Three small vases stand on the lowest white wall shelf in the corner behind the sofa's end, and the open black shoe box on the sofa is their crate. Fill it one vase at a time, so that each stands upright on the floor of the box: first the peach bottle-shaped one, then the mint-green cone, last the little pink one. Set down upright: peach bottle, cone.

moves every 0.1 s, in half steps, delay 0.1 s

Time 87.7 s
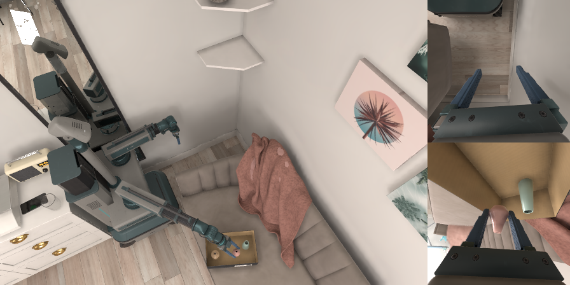C560 R513942311558575468548500588044e454895343 L407958524500600500449500586080e385895512

R499550501e501544499 L500558500e500544500
R499546501e500544500 L500554500e500544500
R500550500e501544499 L499558499e500544500
R499548499e501544499 L497556500e500544500
R499548499e500544500 L499554501e500544500
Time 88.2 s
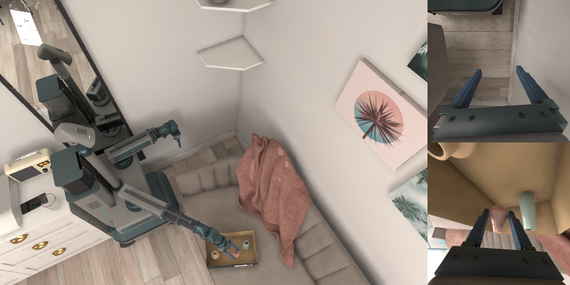C560 R513953311558575468548500588044e454905343 L407969524500600500449500586080e386905512

R499548501e500544500 L499556501e501544501
R499548501e500546500 L500554500e500546500
R499544501e499544501 L500550500e500544500
R500538500e496544501 L500544500e500544500
R500528500e496536501 L499534501e500536500
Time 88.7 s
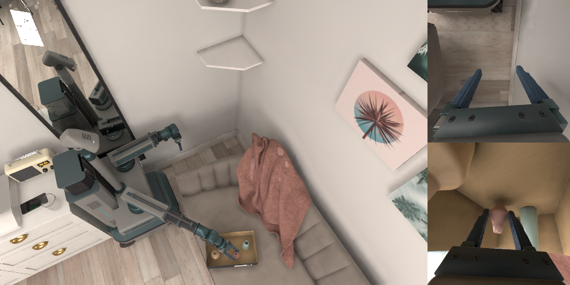C560 R513966311559574468548500588044e454920343 L407982524500600500449500586080e386920512

R497518500e497522500 L499520501e500522500
R497508500e500512500 L499510499e500512500
L499502499
hold
hold
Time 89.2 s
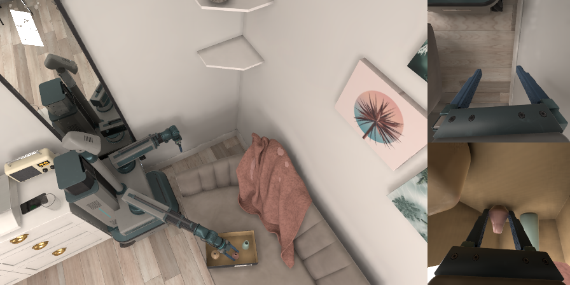C560 R513969311560573467548500588044e453923343 L407986524500600500449500586080e385923512

R500500500501500501516
hold
hold
hold
hold
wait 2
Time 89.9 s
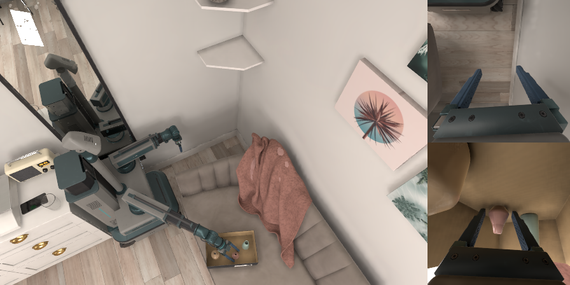C560 R513969311559574467548500588060e453923343 L407986524500600500449500586080e385923512

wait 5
R500496500
R500490500e500492500 L500490500e501492501
R500478500e500482500 L500480500e501482501
R499466501e500470500 L499466501e501470501
R499456501e499460501 L499456501e500460500
R500446500e497454503 L500446500e500454500
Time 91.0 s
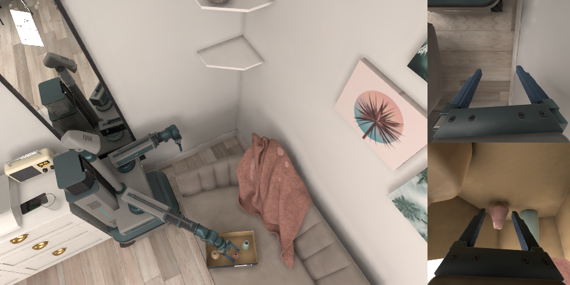C560 R513966311559574467548500588060e454919343 L407982524500600500449500586080e386919512

R499438499e493454504 L500438500e501454499
R499438499e493454504 L500438500e500454500
R497444500e496456501 L499442501e500456500
R499444501e499456501 L497440500e500456500
R499446501e499454501 L497440500e500454500
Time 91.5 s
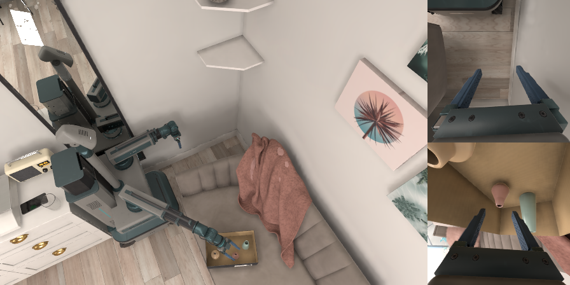C560 R513953311560573467548500588060e453907343 L407970524500600500449500586080e386907512

R500446500e500456500 L500442500e500456500
R500444500e500456500 L500438500e503456500
R500446500e500456500 L500440500e500456500
R499446501e499456501 L499440501e500456500
R499446501e499456501 L499440501e500456500
